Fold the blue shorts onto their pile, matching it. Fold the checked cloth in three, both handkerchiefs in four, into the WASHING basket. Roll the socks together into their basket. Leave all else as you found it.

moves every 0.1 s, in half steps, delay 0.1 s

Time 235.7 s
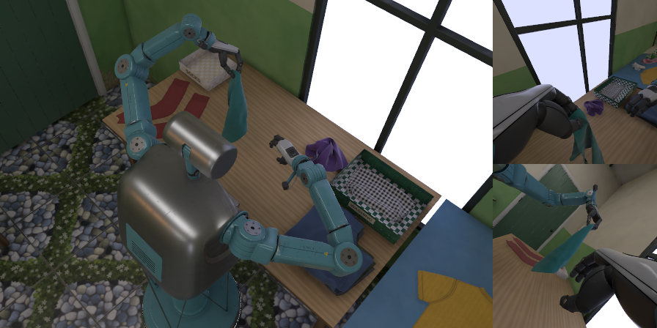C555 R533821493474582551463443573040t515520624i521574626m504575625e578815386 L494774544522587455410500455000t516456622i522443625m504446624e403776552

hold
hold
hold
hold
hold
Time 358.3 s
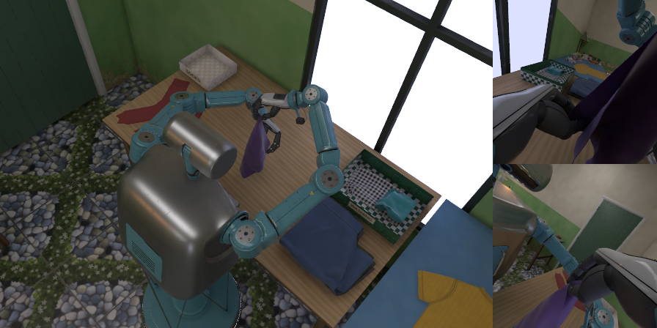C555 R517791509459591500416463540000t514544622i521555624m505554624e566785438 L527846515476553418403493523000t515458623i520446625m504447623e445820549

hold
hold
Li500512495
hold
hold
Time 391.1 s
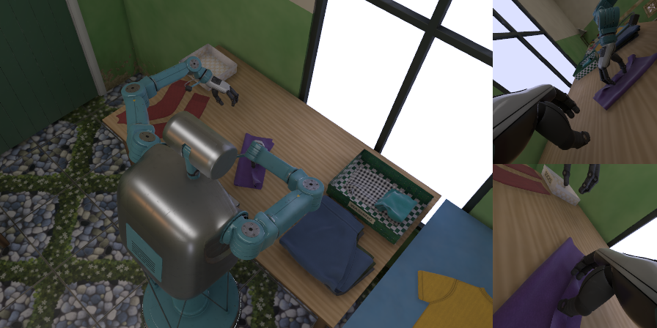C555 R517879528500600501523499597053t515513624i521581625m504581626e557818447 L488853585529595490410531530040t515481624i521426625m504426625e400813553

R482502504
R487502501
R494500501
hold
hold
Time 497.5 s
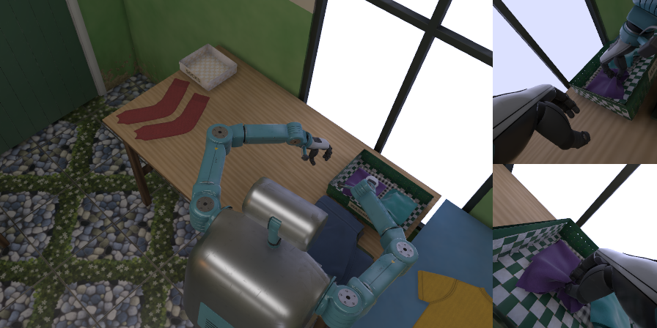C555 R627878485507599508566489575001t517540623i522556625m504556625e624822391 L581857511514599491410509458040t515481624i521426625m504425625e481805494

R503474503506500495500m500494498
R506474504506500495500
R505474506506500495500
R506476508506500495500i498486495
R507478510506500493500
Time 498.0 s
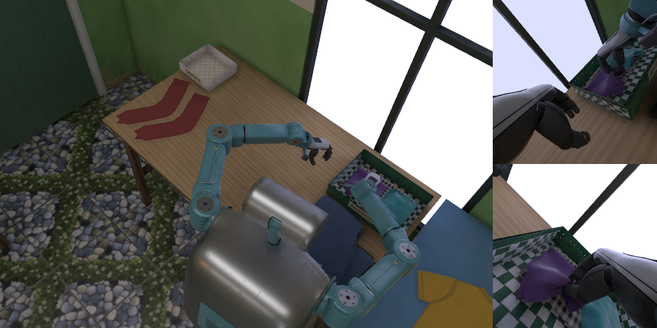C555 R629871486513598515565480574001t517540623i522556625m504555625e625820389 L581857511514599491410509458040t515481624i521426625m504425625e481805494

R507480510506500493500e502488504
R504484509506500495500t501518493m501494497
R503488507i500486494
R502494504502500499500
R501498502
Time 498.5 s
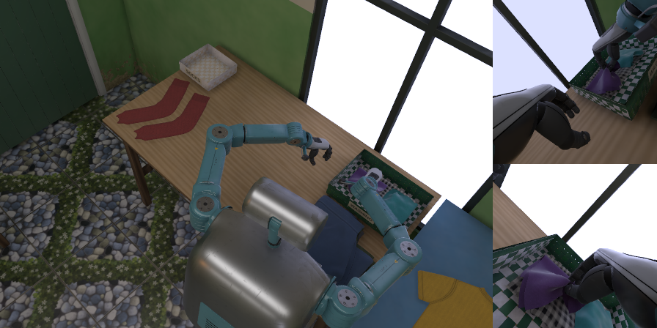C555 R630866488517597519564474573000t517540624i521555626m505555624e625818390 L581857511513599491410509458040t515481624i521426625m504425625e481805494

hold
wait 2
R503496501502500499500
R504490505503500497500
R509484509506500493500
R510480513507500492500
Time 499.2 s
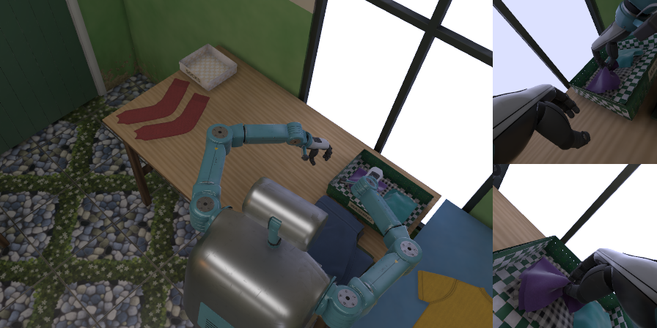C555 R631865489519596521563472572000t517539624i521555625m505555624e625818390 L581857511513599491410509458040t515481624i521426625m504425625e481805494

R513480514510500493500
R515480517512500492500
R516480517511500491500
R515482517509500491500
R515484517509500491500
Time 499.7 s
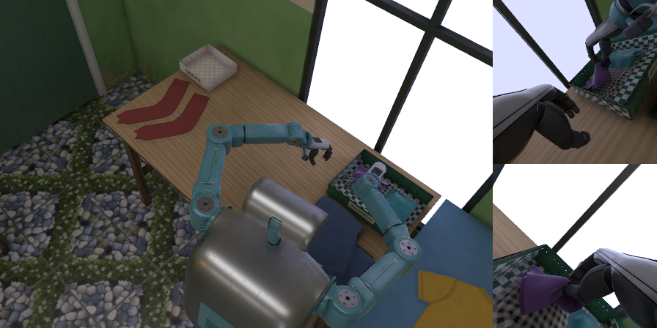C555 R635859494526592529561461569000t517540624i521555625m505555624e625817391 L581857511513599491410509458040t515481624i521426625m504425625e481805494

R515486517509500491500
R513490514507500492500
R509494511505500496500
R503496507504500498500
R501498502
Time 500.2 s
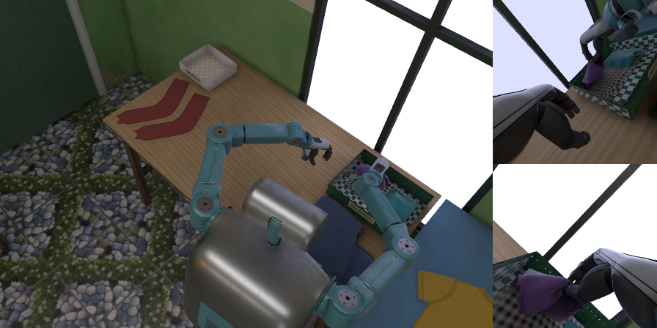C555 R638857497531589535558454567000t517540624i521555625m505555624e624818392 L581857511513599491410509458040t515481624i521426625m504425625e481805494

hold
hold
hold
R500498500
R499488498e506486499 L502496499499500498500
R497474495499500503500 L501490497496500495500
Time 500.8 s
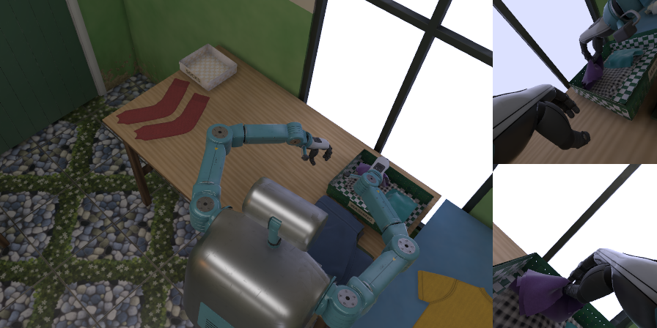C555 R638855498531588535558453566000t517540624i521555625m505555624e624817392 L581857511514599491410509458040t515481624i521426625m504425625e481805494

R495458489500498504500 L500480496493500494500
R494446487500498504500 L502474495491498495500
R494440483501498506500 L503470492490498493500
R492438482501496506500 L503468492488498492500
R491438480499496507500 L503464492487498491500
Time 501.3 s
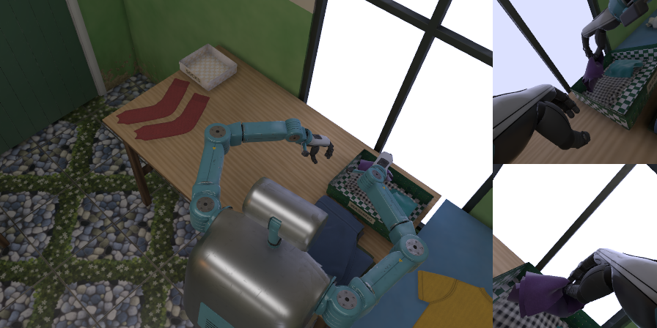C555 R637842494526589536559455567000t517540624i521555625m505555624e629810388 L582850509520596483411510456040t515481624i521426625m504425625e479804494

R490438478497496508500e517462479 L502462490485496487500
R490438474498494510500e518460476 L501458488482496484500
R488436470498494510500 L503456488480498485500
R488438468498494510500 L505454487482498484500
R488442470497494508500 L506452489482498484500
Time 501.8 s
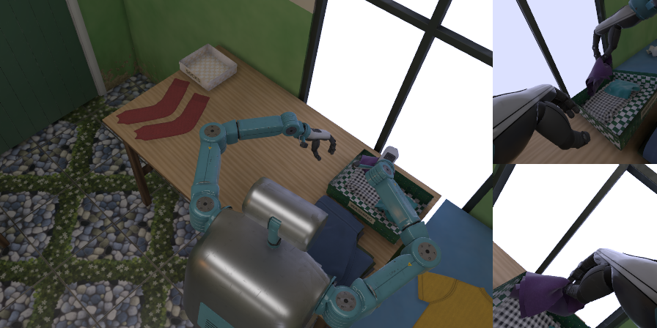C555 R633825487517592536559461571000t517539624i521555625m505555624e633801382 L583839505533589469414515452040t515481624i521426625m504425625e476804494

R488442470497494508500 L506452489482498484500
R487442473498494510500 L505452487482498484500t500499500
R488442475498494510500 L505450487479498483500i500501500m500501500e489496501
R490444478499492507500 L505450487479498483500i500502500m500502500
R492450482498492505500e504468485 L504454489481498482500t500496500i500503500
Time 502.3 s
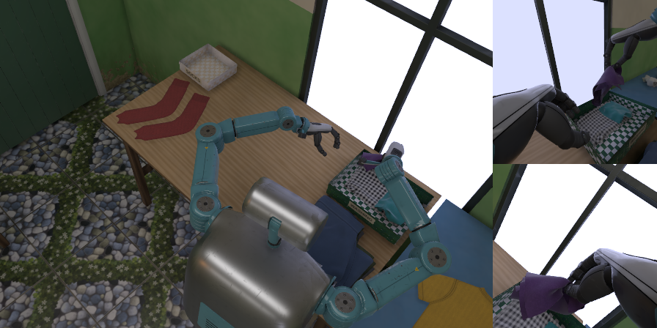C555 R630810479508593535557467575000t517539624i521555625m505555624e636795377 L585825502546576455417518447039t515480624i521427625m504426625e473803495

R492454484500494504500e502472490 L505458491482500484500t500499500i500501500
R492462488500496504500 L503466492485500487500t500496500i500502500m500501500
R494476492499496503500 L504476494489500490500t500501500i500499500
R498486496 L503486497
Li500499500
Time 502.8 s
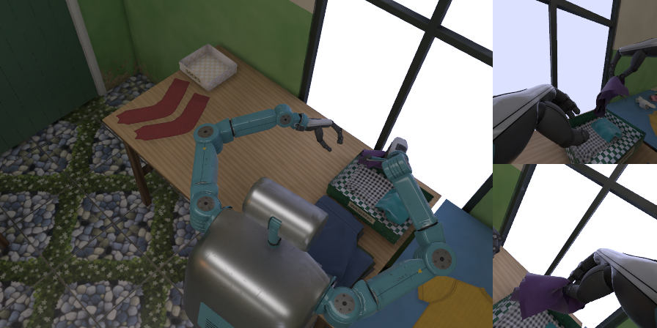C555 R628801477504594535555469577000t517540624i521555625m505555624e636790376 L587816499554565447419521445035t515478624i521428625m504428625e472805494

hold
hold
hold
R502500499499502503500 L496498495505500496500m500499500
R502498499500502504500 L493496490510498493500t500501500i500499500
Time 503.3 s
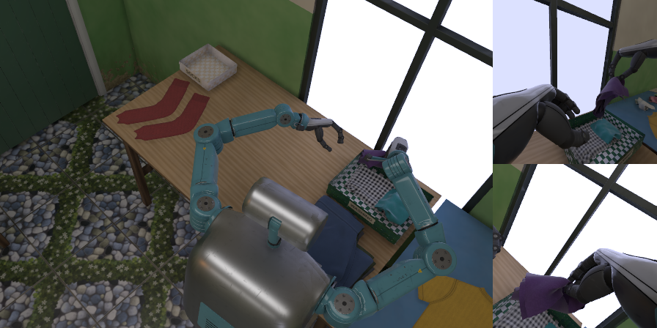C555 R628801477504594534556470577000t517540624i521555625m505555624e636790376 L586816499554566447420522445036t515479624i521427625m504428625e472805494

R500496500501504506500 L488494484514498491500
R501496502501506506500 L486492480519500489500t500502500m500498500
R503496501501506506500 L486490475522500485500i500499500m500499500
R503496501502506508500 L488490475524498485500t500502500i500498500m500498500
R502496499500506509500 L489488472524498485500
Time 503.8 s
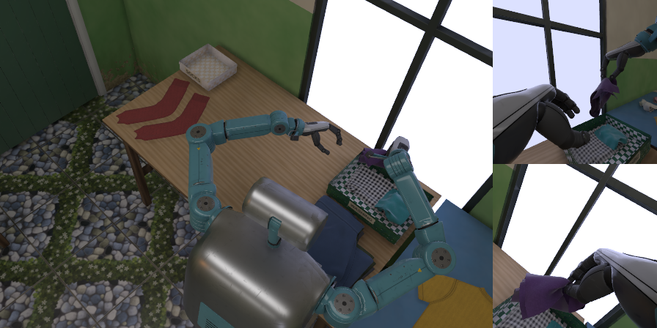C555 R629800477499594535561472574000t517540624i521555625m505555624e636790376 L583814494562567460424541449040t515480624i521426625m504426625e464804494

R502496499500506509500 L491490471524500485500t500502500m500498500
R502496499502508508500 L492490473524500485500i500499500
R503496501502508508500 L495490474522500485500t500502500i500499500
R503496501500506509500 L497490475524498485500i500499500m500499500
R502496499500506509500 L502492475524498485500i500499500m500499500
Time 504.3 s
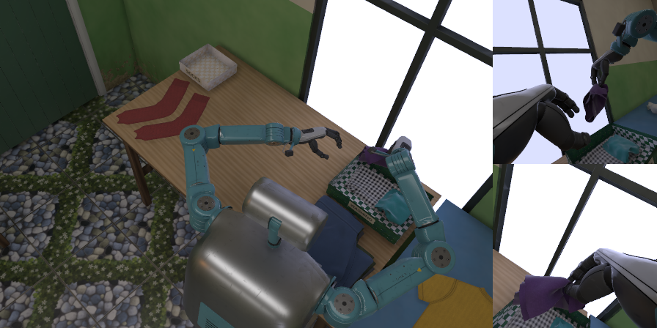C555 R629799477494593536568478570000t517540624i521555625m505555624e635789377 L582811487572565476432561460044t515483624i521424625m504424625e460808493

R502496499502508508500 L504492476523496483500t500501500i500499500
R502494499502508508500 L504490476520494482500t500501500i500499500m500499500
R502494499502508508500 L505490478520492482500i500499500
R502496499502508508500 L509490476520492482500t500501500i500499500m500499500
R504496498502508508500 L512492473520490482500i500499500
